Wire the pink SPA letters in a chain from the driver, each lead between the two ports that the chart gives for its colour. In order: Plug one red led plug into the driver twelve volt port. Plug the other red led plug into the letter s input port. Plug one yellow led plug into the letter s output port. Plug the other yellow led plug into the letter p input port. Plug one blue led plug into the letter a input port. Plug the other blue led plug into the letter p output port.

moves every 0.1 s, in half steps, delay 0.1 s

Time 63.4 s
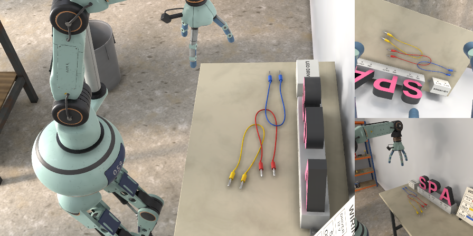C547 R486726531500600500535500594142t500418647i571541647m429541647e402685531

hold
B504501500
B514503500
B521505500
B520505500
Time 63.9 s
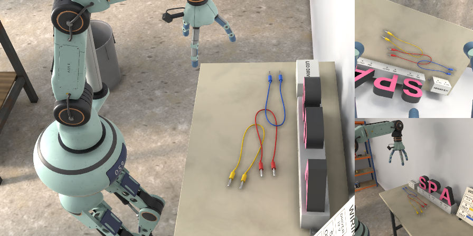C547 R489725530501600500535500594142t500418647i571541647m429541647e404685530

hold
hold
hold
hold
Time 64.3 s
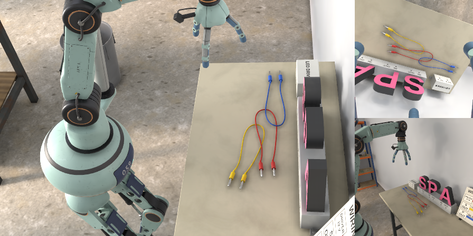C547 R494726530500600500535500594142t500418647i571541647m429541647e410685530

hold
hold
hold
hold
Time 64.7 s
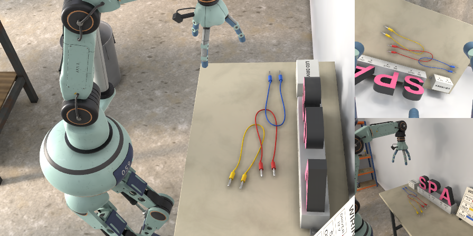C547 R494726530500600500535500594142t500418647i571541647m429541647e409685530

hold
hold
hold
hold
hold
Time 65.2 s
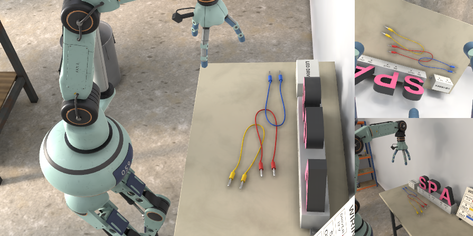C547 R494726530500600500535500594142t500418647i571541647m429541647e409685530

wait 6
R509510496496496500500t500508500i493496500m507496500
R522520491491492499500t500512500i490494500m510494500
R539534485486490502500t500511500i490495500m510495500
R552546480479488502500t500508499i491495499m509495499
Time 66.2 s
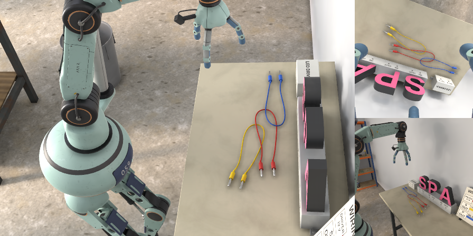C547 R496728529501600497532503595132t500426647i564537647m436537647e411686530

R565560474473486503500t500506500i491495500m509495500
R571566472471484504500t500505500i491494500m509494500
R574566470469484504500t500506500i490494500m510494500
R575566468469484504500t500507500i490494500m510494500
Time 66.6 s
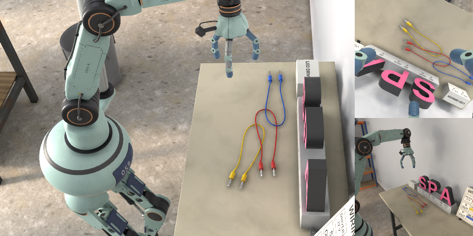C547 R509740523499598479522521595109t500435647i553531647m447531647e424691532

R576568470469484504500t500508500i490494500m510494500
R573566471469484504500t500508500i490494498m510494498
R563558475474486505500t500508500i490494494m510494494
R550546479480490504500t500508500i490494490m510494490
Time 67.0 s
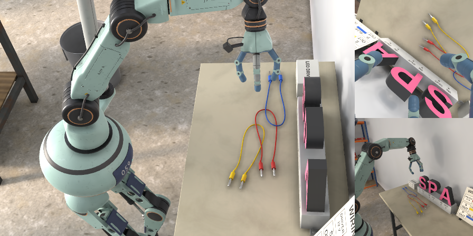C547 R523752516498592460511540591087t500443647i543524647m457524647e440700535

R533530486486492502500t500508500i489494488m511494488
R518516492492494501500t500512494i490494491m510494491
R507506497496496502500t500512491i490495496m510495496
R502502499t500512489i491495499m509495499
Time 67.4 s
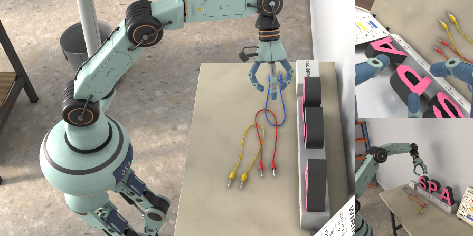C547 R533761512499585448503552585055t500456645i527515634m473515634e448707536

Rt500512491i495497500m505497500
Rt500509495i496498500m504498500
Rt500507498
R500502500t500505499
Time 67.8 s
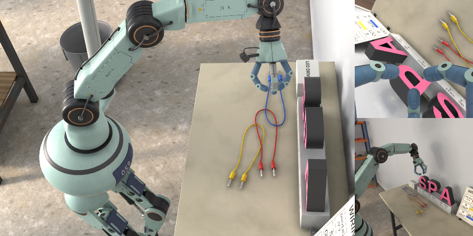C547 R533761512499585447502553585032t500472633i519511633m481511633e448707536

R500508500t500505500e500510500
R500518500t500505500e500522500
R498528501t500503500e500536500
R498532501e500544500
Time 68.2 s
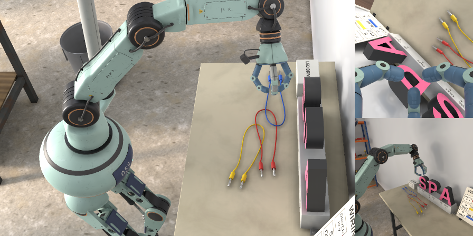C547 R533764512498585447502553585026t500478633i518511633m482511633e448710537

R498540501e500550500
R500546500e500552500
R502552499e500552500
R502550499e502550499
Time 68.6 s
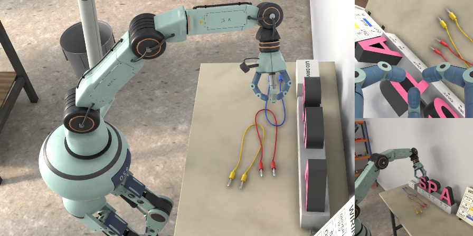C547 R533772512499585447502553585025t500479633i518511633m482511633e448720537

R500542500e500546500
R500542500e500544500
R500544500e502544499
R502544499e502544499
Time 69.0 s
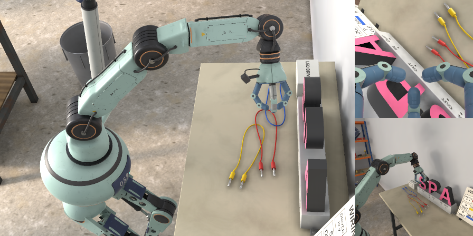C547 R533781512499585447502553585025t500479633i518511633m482511633e448730537

R502544499e502542499
R500540500e502540499
R500542500e502542499
R500544500e502544499
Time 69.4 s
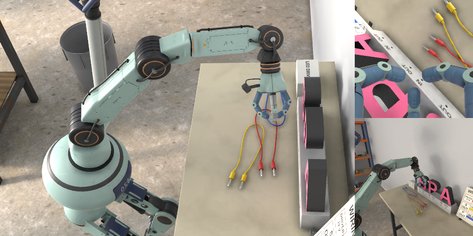C547 R533791512499585447502553585025t500479633i518511633m482511633e448740536

R502546499e501542497
R502546499e503542497
R502544499e503542497
R500544500e503542497
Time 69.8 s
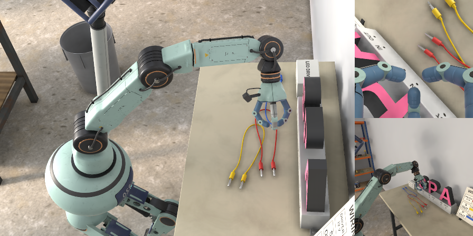C547 R534801512499585447502553585025t500479633i518511633m482511633e448749536

R500542500e503540497
R500542500e503540497
R500542500e502538495
R500540500e502538495
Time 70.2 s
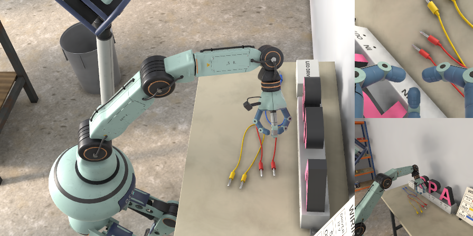C547 R534812512499585447502553585025t500479633i518511633m482511633e448758535

R500540500e502538495
R500538500e500536496
R498540501e500534496
R498536501e498532496
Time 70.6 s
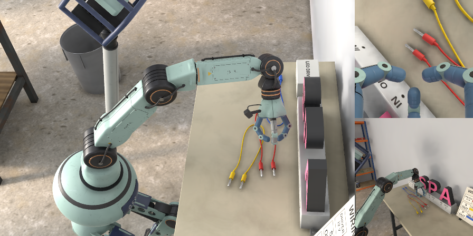C547 R534820512499585447502553585025t500479633i518511633m482511633e449766534

R498530501e498530496
R498524501e499526498
R500516500e501516497
R500508500
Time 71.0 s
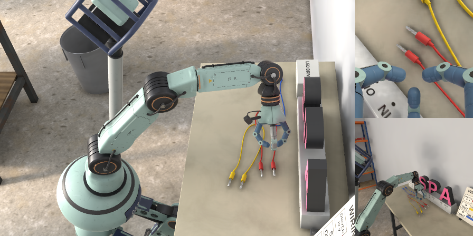C547 R533827512499585447502553585025t500479633i518511633m482511633e448772533

hold
R500502500
hold
hold
R496520484
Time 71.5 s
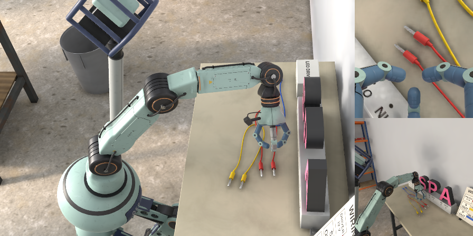C547 R533828512499585447502553585025t500479633i518511633m482511633e448773533

R492538471
R494540470500502500500
R499534477
R500526485
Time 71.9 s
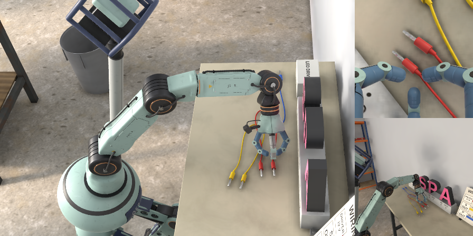C547 R532834507498585447502553585025t500479633i518511633m482511633e448772531

R500518489
R499512494
R500506496
R501504497
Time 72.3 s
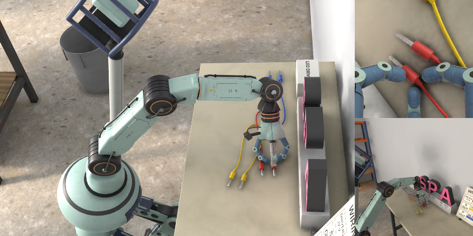C547 R532838505498585447503553585025t500479633i517510633m482511633e448773530

hold
R501504497
hold
Rt500505500i496497500m505497500
R501506497499498498500
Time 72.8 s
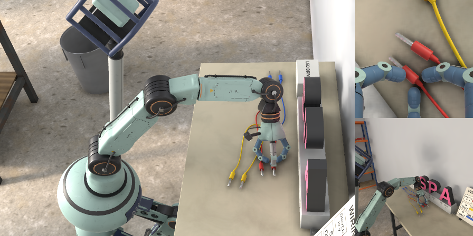C547 R532838504498585447503553585025t500479633i517510633m482511633e448773530

R503508497i496498500m505497500
R504508498497498499500i495498500m505497500
Rt500499500m505497500
R502510499i495499500m501499499
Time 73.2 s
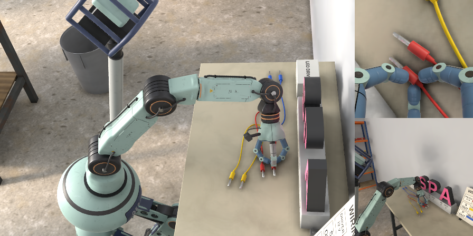C547 R532839504499585447502553585016t500484633i515507632m487508633e448773530

R501510497499500498500i495499500
R501510497i495499500
Rt500501500i498501499m502499499
Rt500504498i495499496m506497496
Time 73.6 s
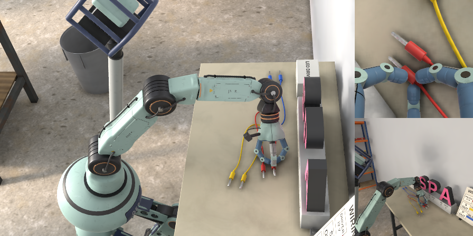C547 R532839504499585447502553584013t500482632i512504633m488507633e448772530

hold
R501506497m506497497
R501502497t500502500i495500498
R501494497
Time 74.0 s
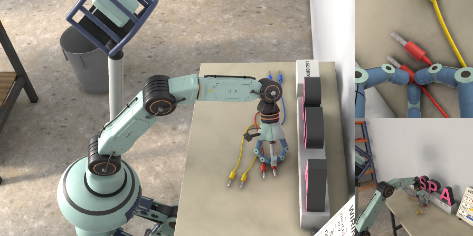C547 R532839504499585447502553584009t500485630i511503631m490505632e448772530

R501484497
R502472499t500502500i494499498m505497497
R500466500t500503499i493498496m506497496
R500466500t500503499i492497496m507497496
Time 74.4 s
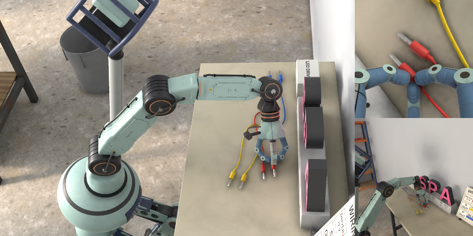C547 R533836504499584446502554584007t500486631i510504632m491504632e447772530

R500472500t500504499i492497495m508496495
R500484500i491496494m509496494
R500494500t500504499i490496494
R500498500m510497494
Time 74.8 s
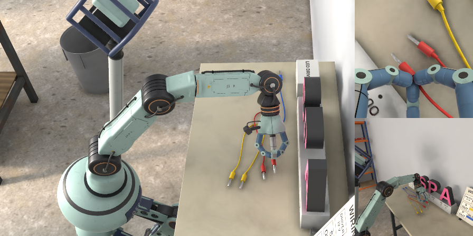C547 R532830504499584446502554584003t500490629i509503632m492503632e447771530

Ri490497494m510497494
Rt500502499i489497493m511497493
R500494500500498500500t500504498i487495491m513495491
R501478502500494500500t500505497i485495489m515494489
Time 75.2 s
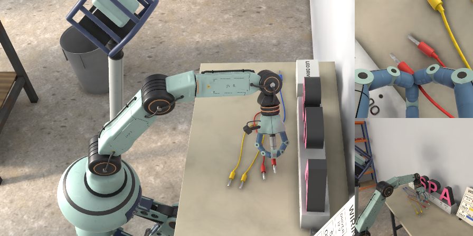C547 R532830504499584446502554584002t500491629i509502632m491502632e447771530

R501466513500488500500t500506497i485494489
R500468541497476499500i484494488m516494488
R500478572496462500500
R501488595496454500500t500506496m517493487
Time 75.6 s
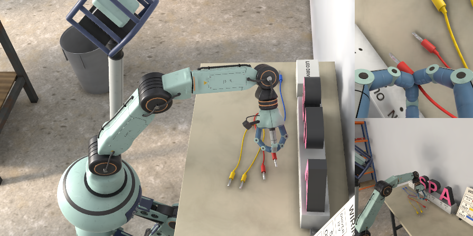C547 R533824508505584446494554584001t500492630i509502633m492502633e444769531

R502496608495452498500t500507496i483493487
R502502612495450498500
R502504612495450498500
R501506610494452496500
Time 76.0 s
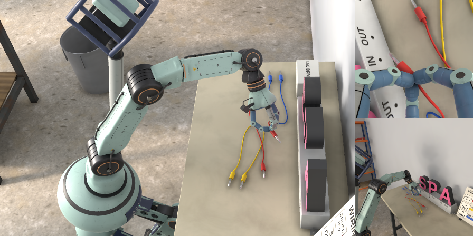C547 R534823527523582447469558576001t500492630i509502633m492502633e436764536

R502506612496450495500
R502504608496450495500
R503504610496450495500
R503506610498450494500
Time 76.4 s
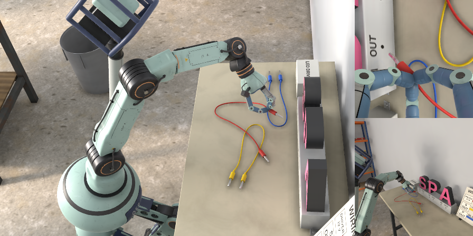C547 R535824552543578455446562557001t500492630i509502634m492502633e432761540

R505506609498450494500
R509508607498448494500
R515514596500452496500
R526524567500460496500
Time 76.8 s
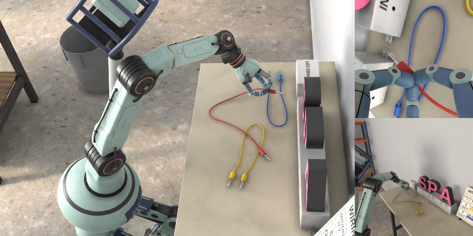C547 R537825579561575475430566527001t500492630i509502634m492502633e431761544

R533530536501472497500
R530526513502484499500
R522518501502494499500
R512508497
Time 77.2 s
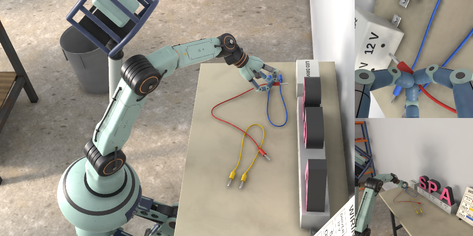C547 R543830589567574489427568512001t500492630i509502634m492502633e434763546

hold
hold
R513496499502500504500
R523496499501500506500
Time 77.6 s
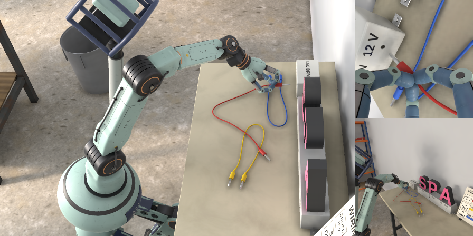C547 R545831589567573490427568511001t500492630i509502634m492502633e435764546

R525498498501500506500
R519498498
R517500499499500498500
R516500497
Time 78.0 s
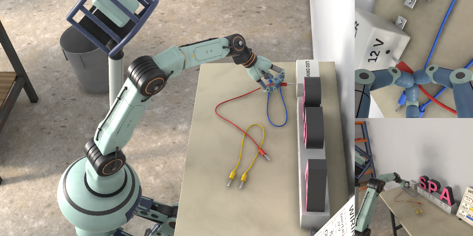C547 R549831589564576490425565512001t500492630i509502634m492502633e438766548

R516500497499500494500
R516500497501500491500
R514500498498500490500
R517500499499500492500
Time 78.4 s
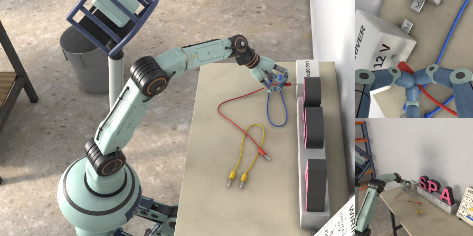C547 R553831588567573490427568512001t500492630i509502634m492502634e440767548

R521500498
R520502496499500498500m518492486
R520500496t500507496
R526502495
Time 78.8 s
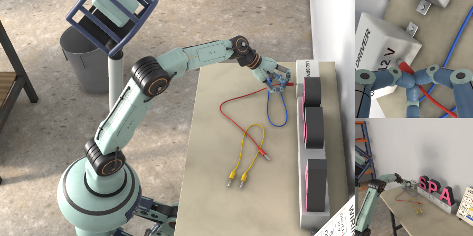C547 R555831588570571489430570511001t500493630i509503634m492503634e441768549

R531504496i482491486
R527506497
R518504497
R518504497
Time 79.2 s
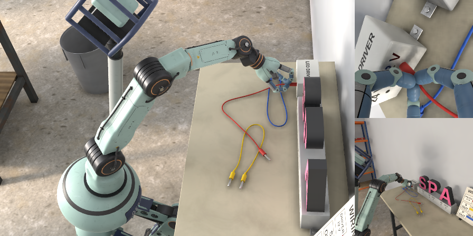C547 R558830588570571489430571511001t500494630i509504634m492504634e443770550

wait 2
R510504498t500504497i484492488m515491488
R504504498t500497499i494497493m506497493
R499504498t500488503i505504498m494504498
R496504500t500486503i509507499m490507499
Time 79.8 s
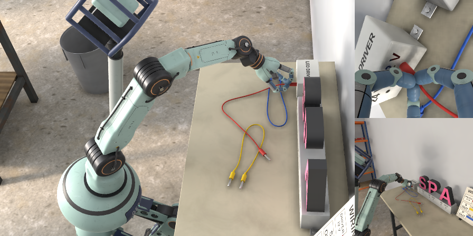C547 R558831588570571489430571511001t500493630i509504633m492504633e442770549

Rt500486504i510508501m490508501
Ri507504501
Rt500498500i502501500m498501500
Rt500501499
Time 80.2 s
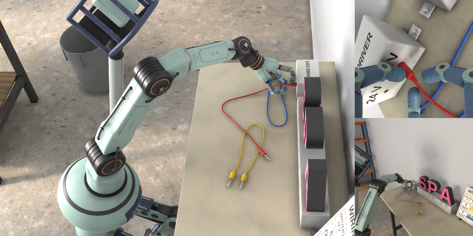C547 R558831588570571489430571511026t500478633i518511632m482511633e442769549

hold
Rt500501500
R492492501
R480480504500502500500
R463466500500506500500
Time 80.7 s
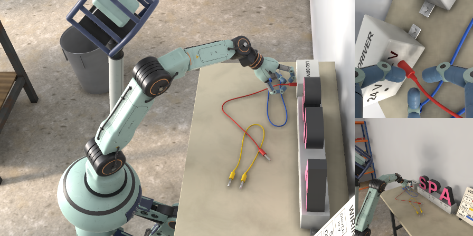C547 R557830588570571489430571511026t500479632i518510632m482510632e441769549

R447452492501510502500
R440454467502520504500
R442470436501532508500
R450490413502540510500
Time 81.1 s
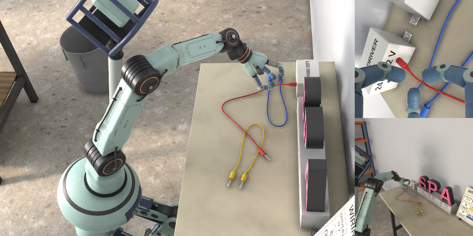C547 R545821583567572482431570519026t500479633i518510632m482510632e434763546

R456500401505542511500
R459504398505542511500
R461504397505544511500
R460504395505544511500
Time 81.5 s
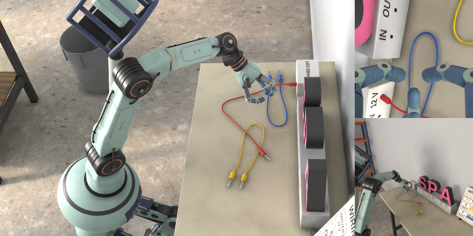C547 R535821562554577466435564542026t500479633i518510632m482510632e428759539

R459506394507544510500
R462508395508544509500
R464512396508544509500
R473518405506538508500
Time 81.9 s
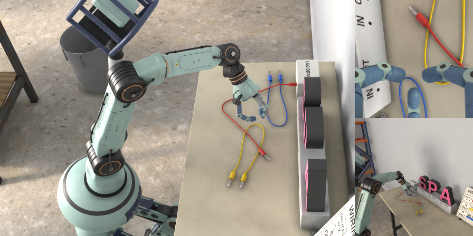C547 R525822539536583457449556565026t500479633i518510632m482510632e424757533

R486528427504528505500
R497534451501518502500
R503530472500510500500
R505518487
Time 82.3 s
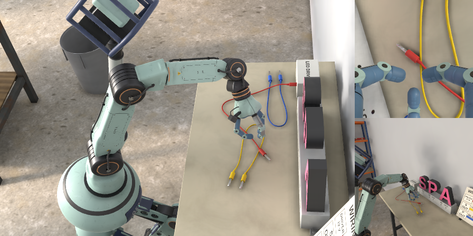C547 R522828525525585454460553575026t500479633i518510632m482510632e425757531

R502508495
hold
hold
hold
R499504494499498503500
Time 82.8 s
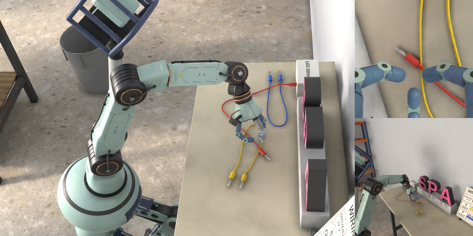C547 R523830524525585453461553575026t500479633i518510632m482510632e426758530

R499512487499494503500
R503522481
R507528482
R507526486
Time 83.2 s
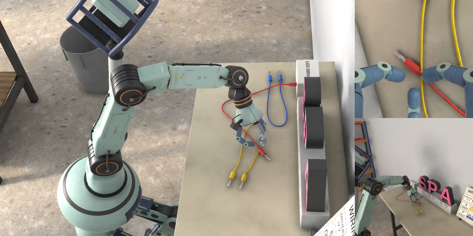C547 R523833521525585454458553574026t500479633i518510632m482510632e426758530

R505518491
R504512494
hold
R506502499
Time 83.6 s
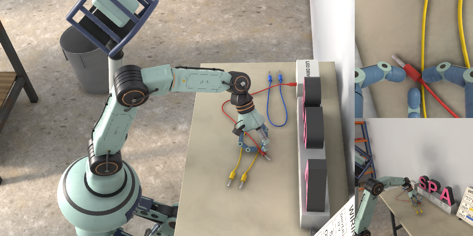C547 R524837519525585454458553574026t500479633i518510632m482510632e428759530

R513500501
R519502498
R522500495
R521500493
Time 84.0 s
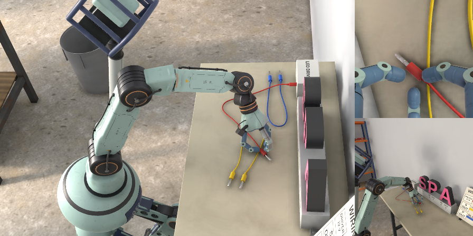C547 R527837519525585454458553574026t500479633i518510632m482510632e430760530

R521500493
R519500494
R516502496
R504504498
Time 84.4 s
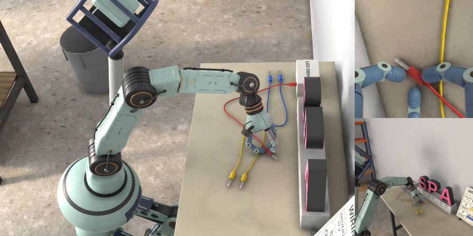C547 R531837518525585454458553574026t500479633i518510632m482510632e433762531

R491506499
hold
R496502500
hold
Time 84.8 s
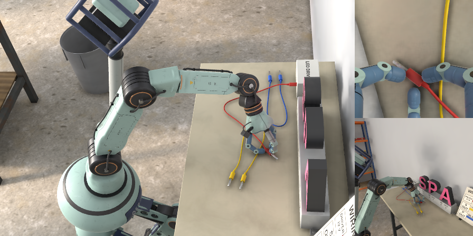C547 R531838517525585454458553574025t500479633i518510632m482510632e433762530

Ri500500501
R500500500
Ri501501501
hold
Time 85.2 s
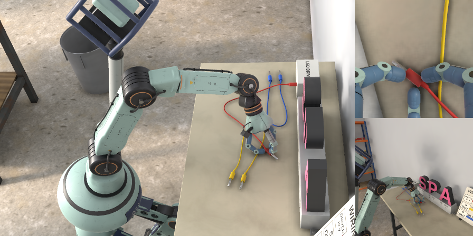C547 R531838517525585454458553574025t500479633i517510632m482510632e433762530

R500500500500498500500t500505500i496498500m504498500
R495502504499490498500
R491502508501482497500t500505500i496498500m504498500
R492502508502486499500t500504500i496498500m504498500
